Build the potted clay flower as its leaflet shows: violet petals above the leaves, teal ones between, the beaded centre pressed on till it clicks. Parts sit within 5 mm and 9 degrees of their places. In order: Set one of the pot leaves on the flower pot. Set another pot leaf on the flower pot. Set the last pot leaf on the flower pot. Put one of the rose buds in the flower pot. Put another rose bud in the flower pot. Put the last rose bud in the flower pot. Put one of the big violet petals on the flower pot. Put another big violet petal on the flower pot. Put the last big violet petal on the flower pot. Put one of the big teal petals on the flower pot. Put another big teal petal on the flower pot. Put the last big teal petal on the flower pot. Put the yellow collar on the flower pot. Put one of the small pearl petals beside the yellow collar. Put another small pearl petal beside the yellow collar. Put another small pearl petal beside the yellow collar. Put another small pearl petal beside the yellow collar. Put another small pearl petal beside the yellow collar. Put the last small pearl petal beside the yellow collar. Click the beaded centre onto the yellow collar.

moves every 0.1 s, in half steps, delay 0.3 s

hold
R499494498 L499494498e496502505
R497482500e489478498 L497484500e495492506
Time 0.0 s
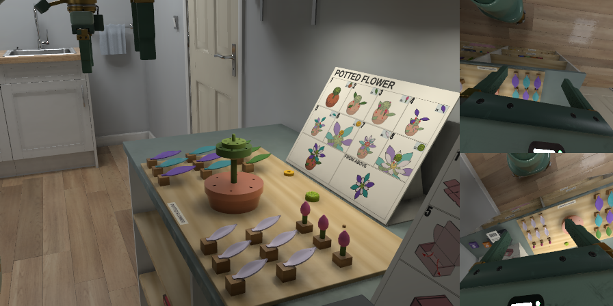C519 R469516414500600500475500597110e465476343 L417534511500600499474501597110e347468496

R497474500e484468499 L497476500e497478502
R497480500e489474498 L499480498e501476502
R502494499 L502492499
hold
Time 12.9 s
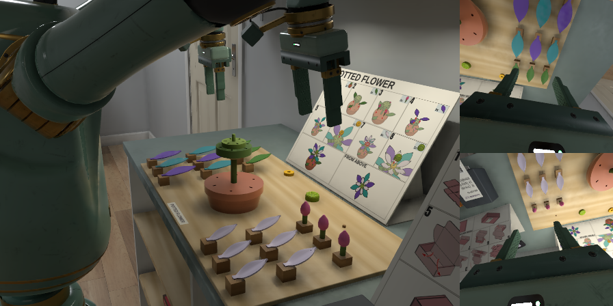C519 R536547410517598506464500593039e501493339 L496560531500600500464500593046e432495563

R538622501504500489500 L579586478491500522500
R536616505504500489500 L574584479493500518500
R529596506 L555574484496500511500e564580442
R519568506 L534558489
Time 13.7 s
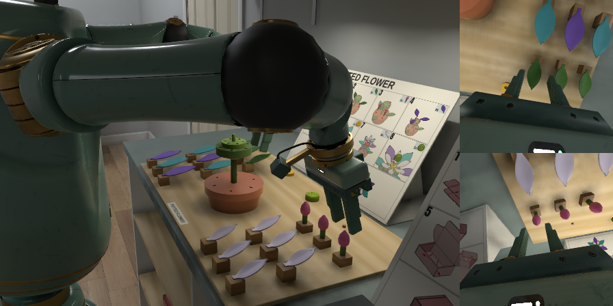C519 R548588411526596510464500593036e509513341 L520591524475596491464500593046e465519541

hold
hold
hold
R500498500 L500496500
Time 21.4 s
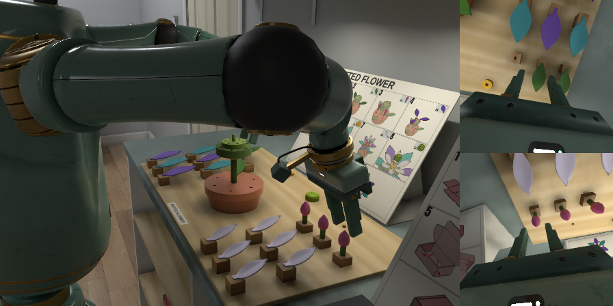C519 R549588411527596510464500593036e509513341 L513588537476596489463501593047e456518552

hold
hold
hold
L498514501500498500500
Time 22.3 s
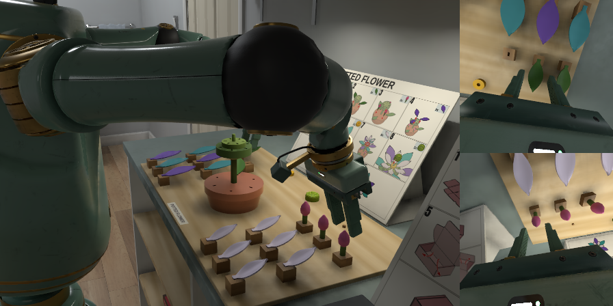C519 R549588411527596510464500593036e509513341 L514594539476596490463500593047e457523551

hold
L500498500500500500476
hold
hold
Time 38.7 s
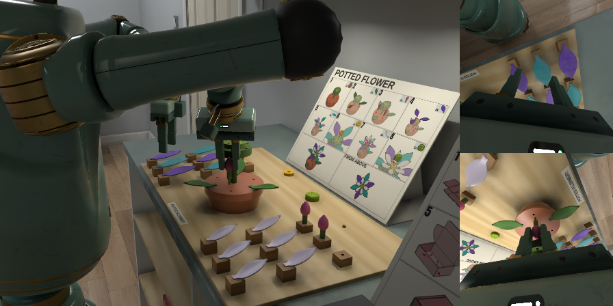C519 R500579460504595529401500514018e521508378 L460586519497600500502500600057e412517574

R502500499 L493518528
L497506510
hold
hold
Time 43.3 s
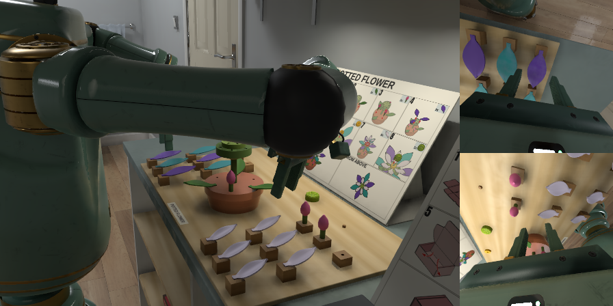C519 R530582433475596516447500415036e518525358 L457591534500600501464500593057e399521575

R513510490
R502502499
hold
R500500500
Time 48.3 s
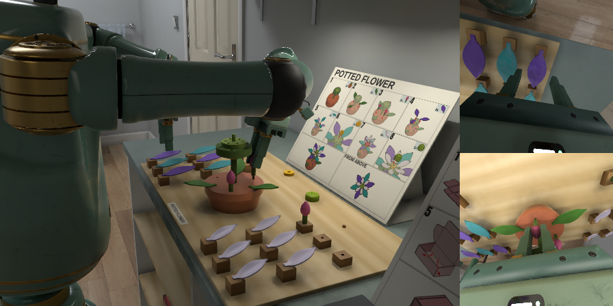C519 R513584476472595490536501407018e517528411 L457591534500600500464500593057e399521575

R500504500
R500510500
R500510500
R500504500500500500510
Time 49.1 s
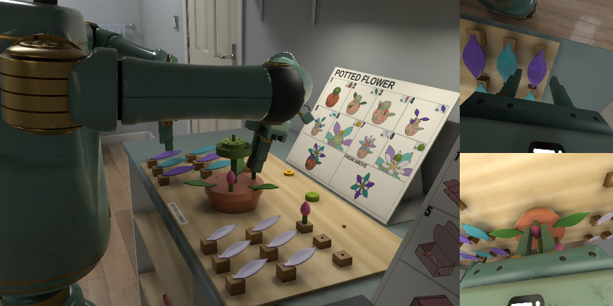C519 R513586476472595490536501407028e517529411 L457591534500600500464500593057e399521575

R512486503
R528474504500496500508
R547470482500480500500
R560476450499460498500
R567488412500430497500
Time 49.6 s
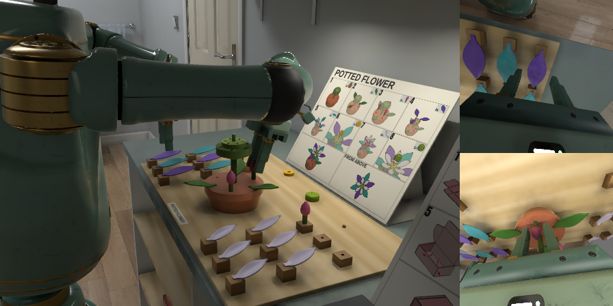C519 R515584477472595490536501407032e517528412 L457591534500600500464500593057e399521575

R565502386500406497500
R555512374499398498500
R542518373497406500500
R527524400499436498500
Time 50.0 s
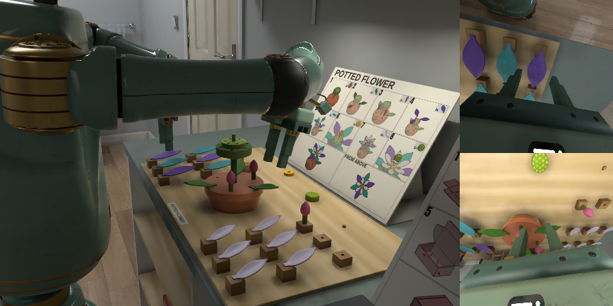C519 R528581464478596481568500427036e519528404 L457591534500600500464500593057e399521575

R515530434499468498500
R506522468
R500508490498498501500
hold
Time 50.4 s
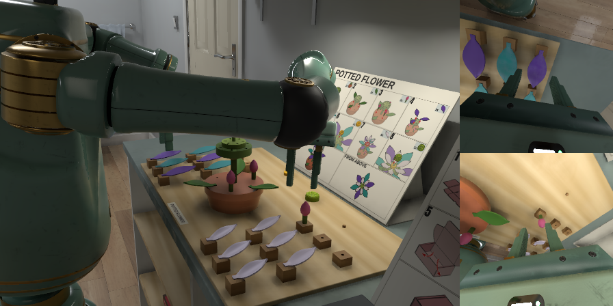C519 R536585442493596472597500474036e521535386 L457591534500600500464500593057e399521575

hold
hold
hold
R500514500
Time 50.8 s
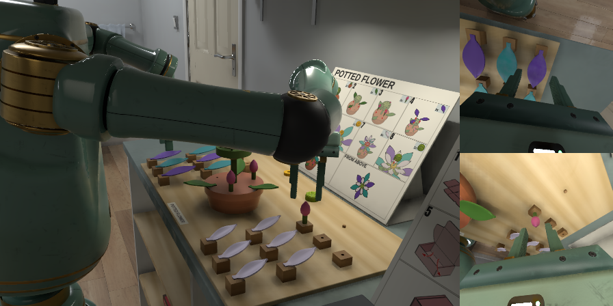C519 R536587439493596472597500476036e521536385 L457591534500600500464500593057e399521575

R501528502
R500534500
R500530500
R500520500
hold
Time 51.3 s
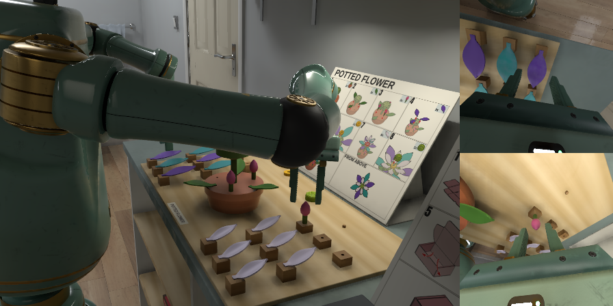C519 R537591440493596471597500476036e520539386 L457591534500600500464500593057e399521575

hold
R497498500500500500474
R499498498
hold
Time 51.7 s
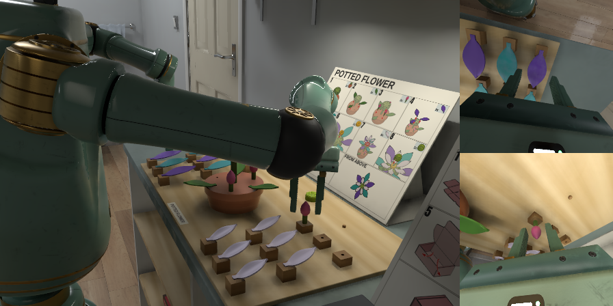C519 R537594440493596471597500476036e520541386 L457591534500600500464500593057e399521575

hold
hold
hold
R500480500
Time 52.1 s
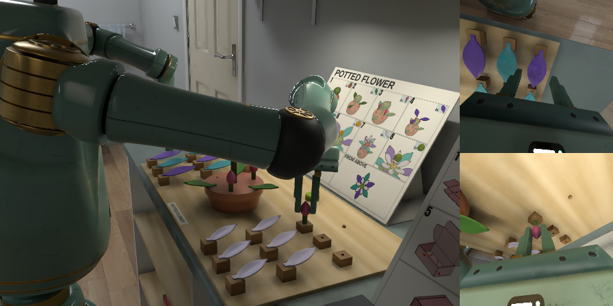C519 R537594440493596471597500476018e520541386 L457591534500600500464500593057e399521575

R498462501
R498450501
R497442500500498500500
R493418508500490500500e508426504
R483398520500484500500e506402515
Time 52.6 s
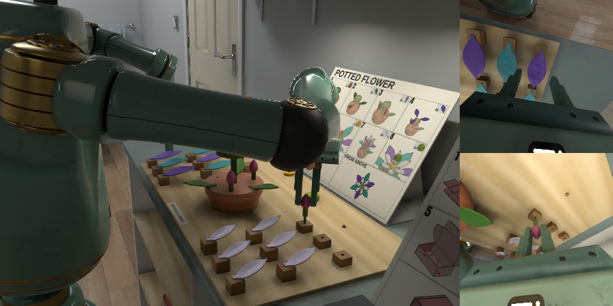C519 R537588440493596472597500476018e521536386 L457591534500600500464500593057e399521575

R464392539500476500500e500392533
R449402556498472501500e492404549 L498502501
R433422568498468501500e485424564 L498514501
R420438577498466501500e477432572 L497526500
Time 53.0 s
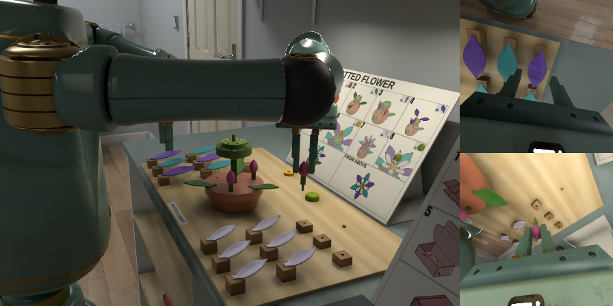C519 R533569444497596471599500487018e522518389 L457591534500600500464500593057e399521575

R412454579500462500500e472444576 L497532500
R408462581500462500500e468462581 L497532500499498498500
R406468581500462500500 L497520500
R407470582501462502500 L500506500500500500476
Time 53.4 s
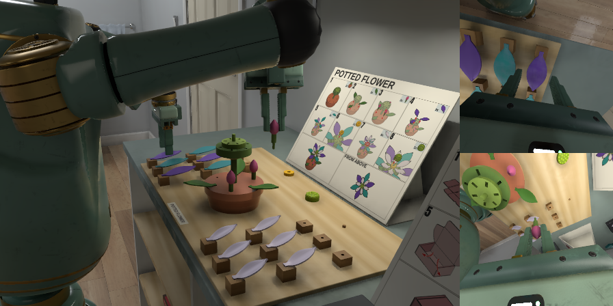C519 R520556457503595470600500508018e519506399 L457594534500600500464500593057e399522575

R405474584501460502500
R410490577500462500500
R435536554500466500500
R465584526502468499500
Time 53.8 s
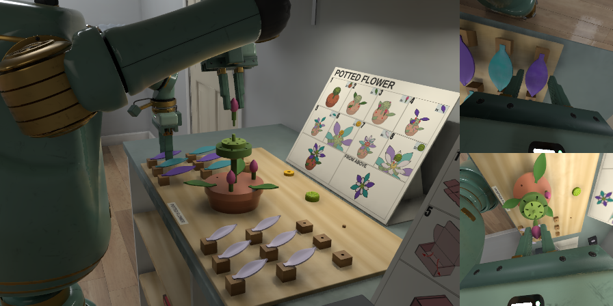C519 R501550474511595472593500536018e511499417 L457598534500600500463500593041e400523575

R496614498503472500500 L499500498
R516618481503476500500
R522600476500484500500
R516576481500492500500
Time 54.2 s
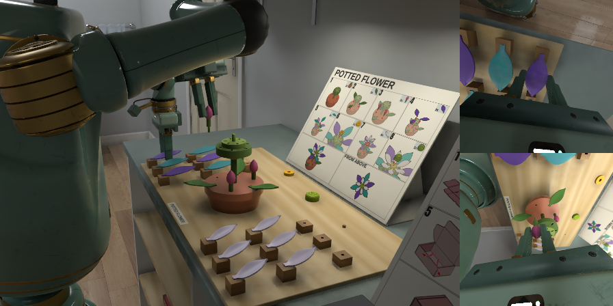C519 R489563483519595476580500560018e506512430 L457598534500600500463500593040e400523575

R507540490
hold
hold
hold
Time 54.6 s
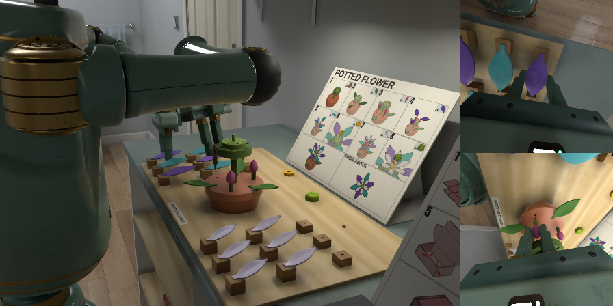C519 R493579480520595477575500566018e510525426 L457598534500600500463500593040e400523575

hold
R502506499
R503510498501500502500
R503510498
R500508497
R500506497
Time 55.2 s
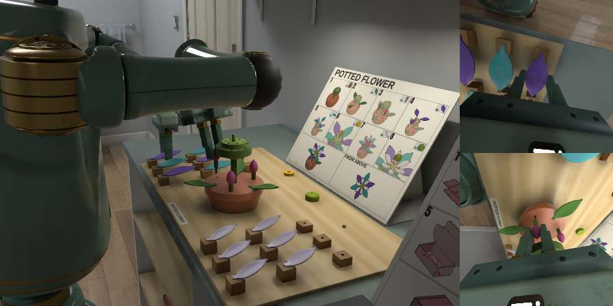C519 R493581480520595477575500566018e510528425 L457598534500600500463500593040e400523575

R502504496
R500504497
R499506498
R500508500
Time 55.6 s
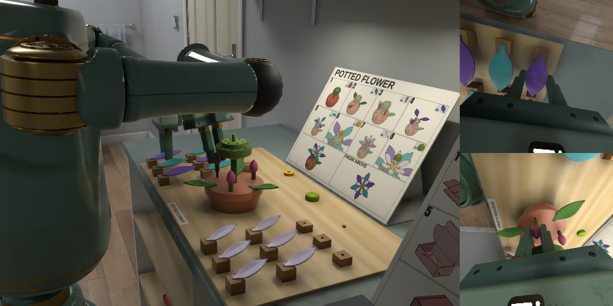C519 R494582479519596478575500566018e511530424 L457598534500600500463500593040e400523575

R500508500
hold
hold
hold
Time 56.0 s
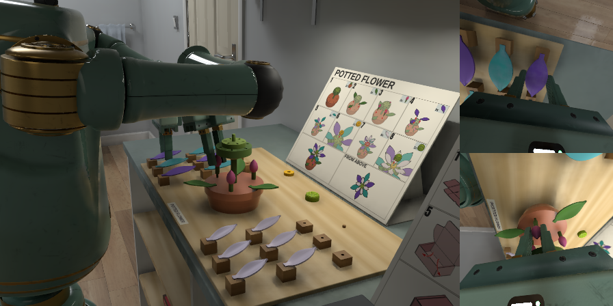C519 R494584479519596478575500566018e510531424 L457598534500600500463500593040e400523575

R500504500
R499508498
R499508498
R500504500500500500510
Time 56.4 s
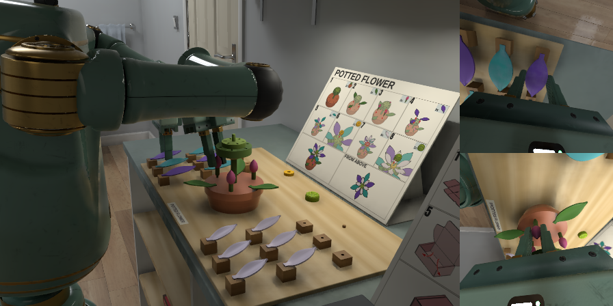C519 R494584479519596478575500566018e510531424 L457598534500600500463500593040e400523575

hold
hold
hold
R496498501
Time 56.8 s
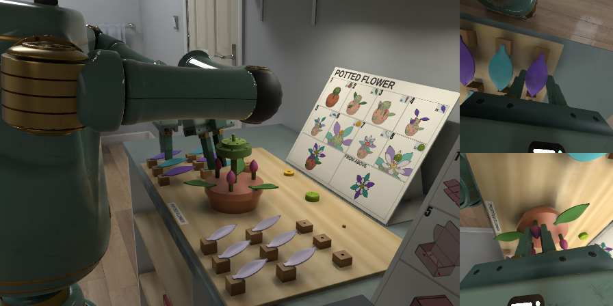C519 R494586479519596478575500566028e510533424 L457598534500600500463500593040e400523575

R487486510
R478468521500504500514
R473440528501526502500
R472418526502552503500
R478402514504580502500
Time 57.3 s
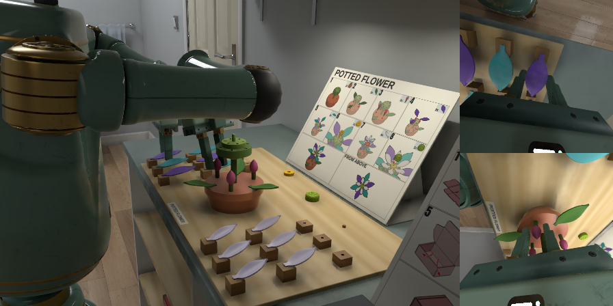C519 R493585480519596478575500566028e510532425 L457598534500600500463500593040e400523575

R484400499507600502500 L499496498
R494422472508608501500 L499482498
R502450446507608500500 L499464498
R509482428506608501500 L500454497
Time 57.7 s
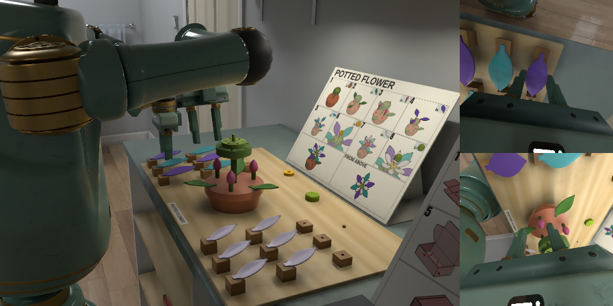C519 R488567485508596474596500527042e506509430 L457598534500600500463500593040e400523575

R510506427506608501500 L508448491500496500500
R513520430506608498500 L531442472500484500500
R515524434505610496500 L557438450500468500500
R516524435502608496500 L575444434502454499500
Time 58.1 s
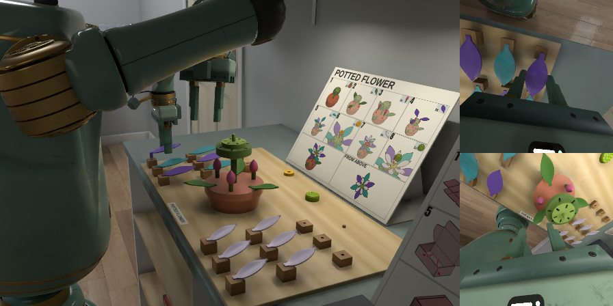C519 R488558474489598481587500451042e513499412 L457591534500600500463500593040e399521575

R516524435502608496500 L584450425503444498500
R516522438501608494500 L587452422502436496500
R516522438499606496500 L587454422502434496500
R516522438496608495500e485464426 L588454421500432497500
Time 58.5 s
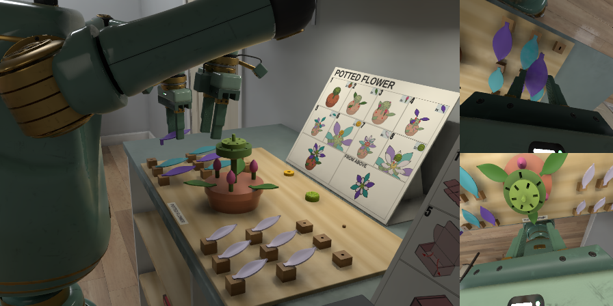C519 R491563462483598494535500406042e517497396 L467580525500600501445499583040e414514573

R518522437496608495500e479462436 L588454421500436497500
R518522434496608495500e475464444 L588456421502442496500
R517522432495606496500 L584462425502452496500
R518522431493608498500 L569478438500470497500
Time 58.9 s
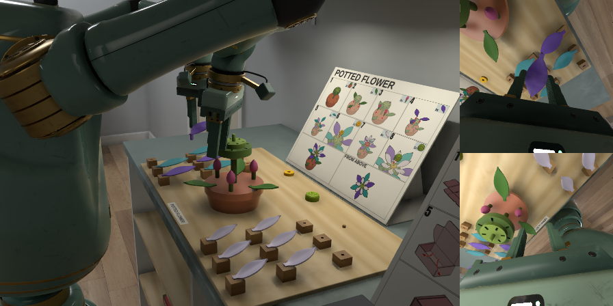C519 R494568449488599506459500409042e516491379 L485571509500600503413498549040e439501561

R518522431494608499500e484496449 L546498458499486498500
R518524427494608499500e496534431 L523504480
R517526422493608500500e502564419 L508502494
R519528418494608502500e494574412
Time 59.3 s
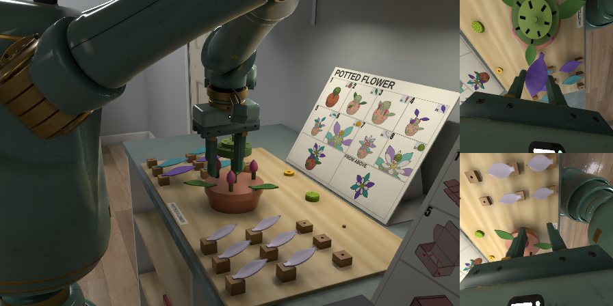C519 R499573433498600508403500475042e510485364 L503563492499600505401498516040e457493542

R520530413494608502500e482578409
R521534402494610505500e464588392
R522540396495604506500e446592395 Le500500500
R520544410495574504500e446574418 L500500500
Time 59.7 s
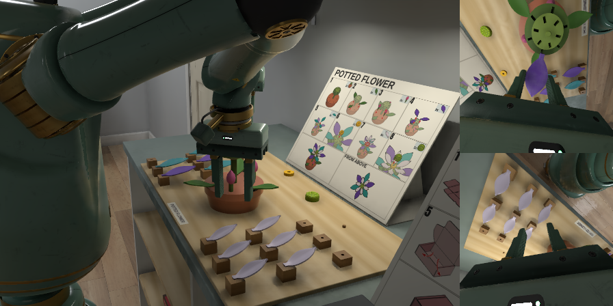C519 R502578419502600505409499542042e510495351 L506564491499600504401499515040e458493541

R514544435496540501500e459550448
R506528465497516500500
hold
hold
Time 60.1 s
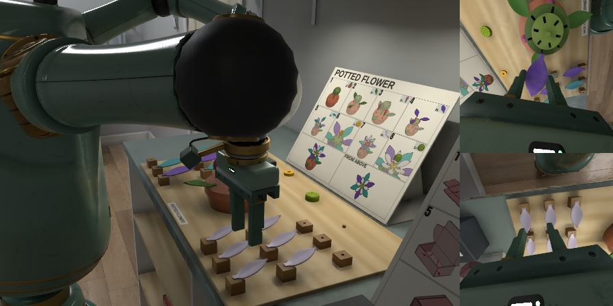C519 R506588398500600501460499592042e498515328 L506564491499600504401499515040e458493541

hold
hold
hold
L497500500
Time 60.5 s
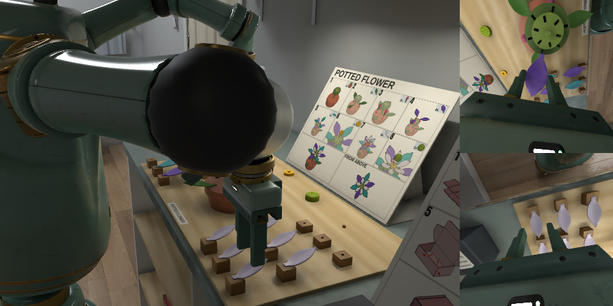C519 R507590395500600500464500593042e497516326 L506564491499600504401499515040e458493541

hold
L498498501
L498498501
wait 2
L496502495497498500500
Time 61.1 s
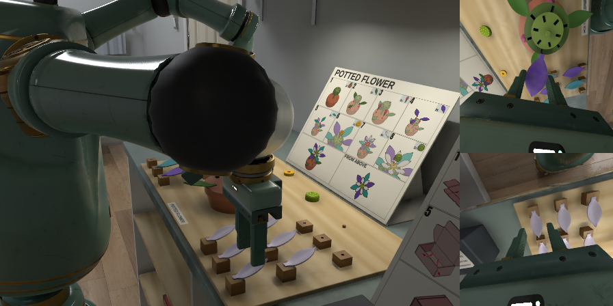C519 R507590395500600500464500593042e497516326 L505564491499600504401499515040e458493541

L496506491493498500500
L498508494
L499506498497500500500
L500506500
L498506501
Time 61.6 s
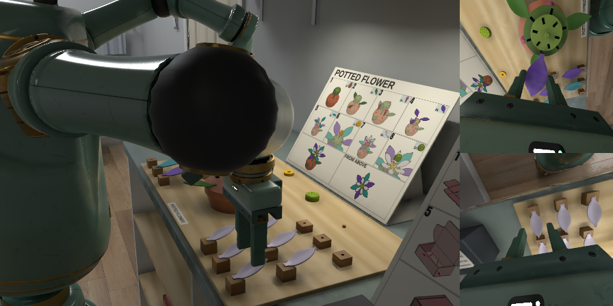C519 R507590395500600500464500593042e497516326 L505565490499600502401499514040e458494542

L498510501
L499510498
hold
L500502500
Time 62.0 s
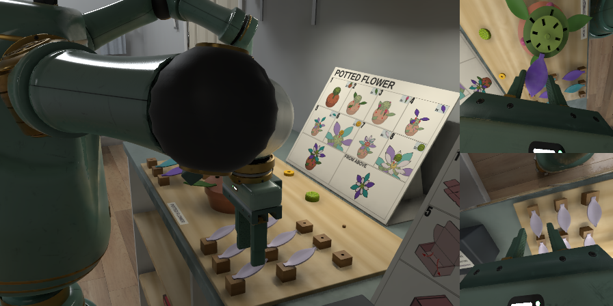C519 R507590395500600500464500593042e497516326 L505566490499600501401499514040e458495542

hold
hold
L498504501
L497510500502500499500
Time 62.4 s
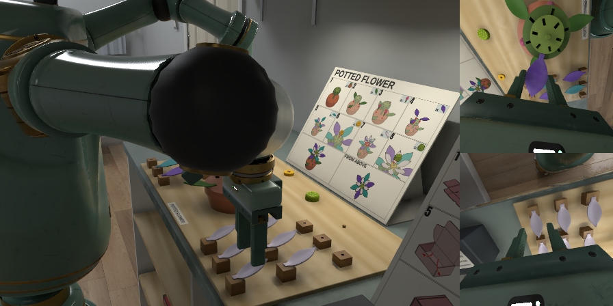C519 R507590395500600500464500593042e497516326 L505568490499600501401499514040e459496542

L499510498
L500504500500500500511
L498500501
hold
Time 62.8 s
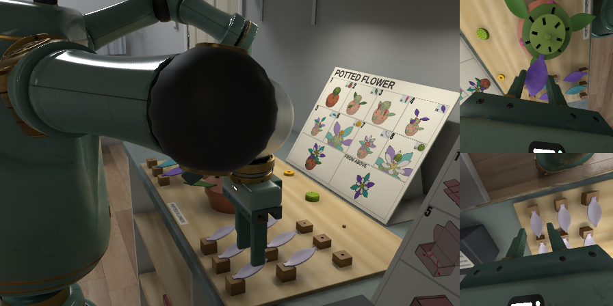C519 R507590395500600500464500593042e497516326 L505569490500600502401500514040e459496542

hold
L499496498
L499482498
L498464504500502500505
L490456523500508500500
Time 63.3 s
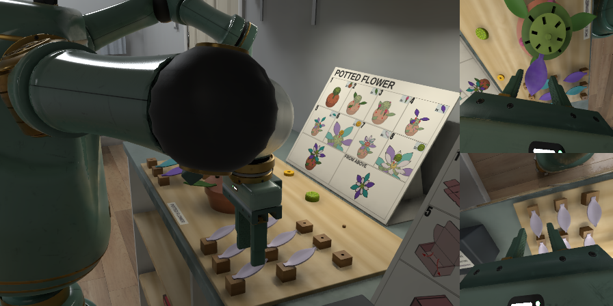C519 R507590395500600500464500593042e497516326 L505569490500600501401499514051e459497542

L479460548500518500500
L467478580500536500500
L457494602501554502500
L453510610500568503500
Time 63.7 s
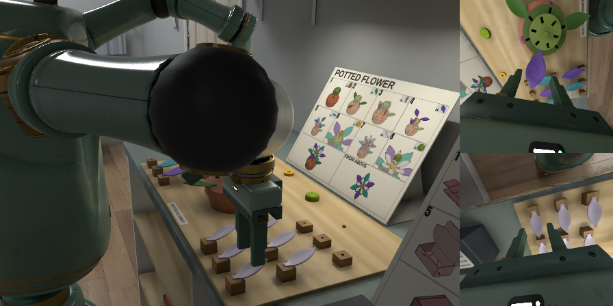C519 R507590395500600500464500593042e497516326 L504563492500600501401499517056e456494544

L453522610500574503500
L457546600500576503500
L465572584501572502500
L478598554501566502500
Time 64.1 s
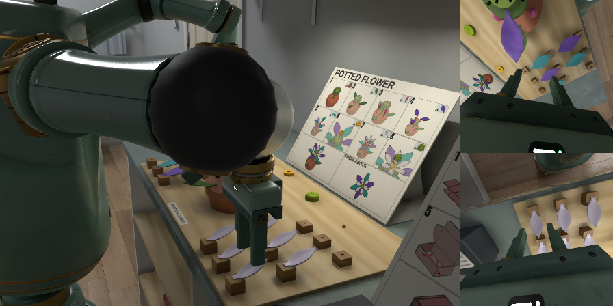C519 R507590395500600500464500593042e497516326 L495562514501600500417500556056e438501562

L489608526501554502500
L494596509501534502500
L497570502500516500500
L499536498
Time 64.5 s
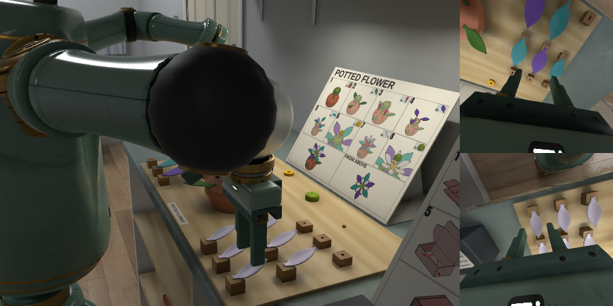C519 R507590395500600500464500593042e497516326 L489578528500600500454500589056e429517569

L499512498
hold
hold
L500514500
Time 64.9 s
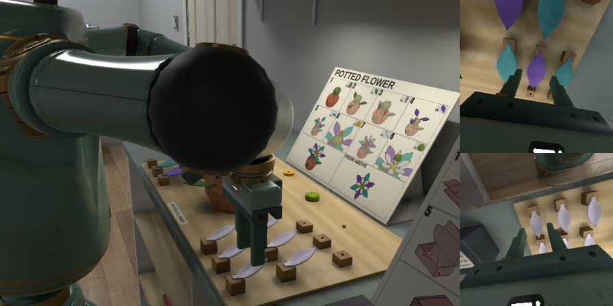C519 R507590395500600500464500593042e497516326 L489591529500600500464500593056e430522569

L500528500
L498536501
L498534501502498499500
L499520498
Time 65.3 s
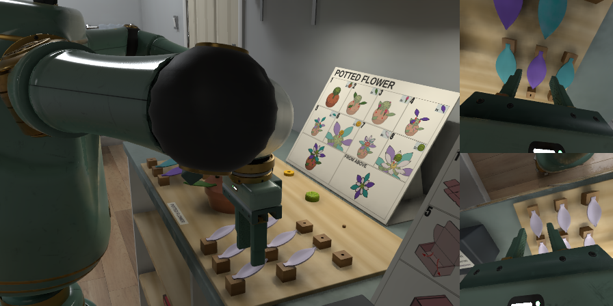C519 R507590395500600500464500593042e497516326 L489594529500600500464500593056e430524569

L500506500500500500500
hold
L498500501500500500476
hold
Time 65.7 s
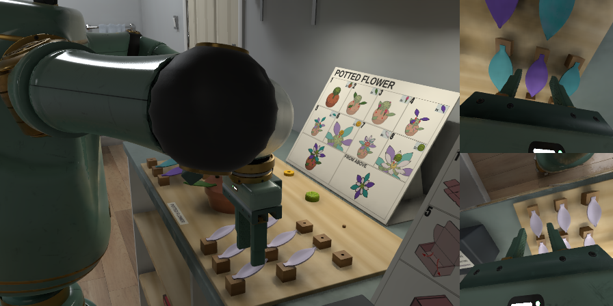C519 R507590395500600500464500593042e497516326 L489598529500600500463500593056e430526569

hold
hold
hold
hold
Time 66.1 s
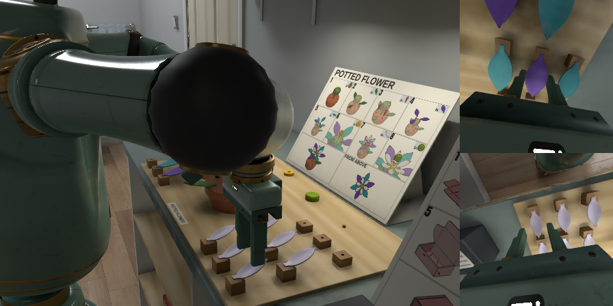C519 R507590395500600500464500593042e497516326 L489598529500600500463500593040e430526569

L499482498
L499464498
L499452498
L499446498500502500500
L502424496500512500500
L505406486500526500500
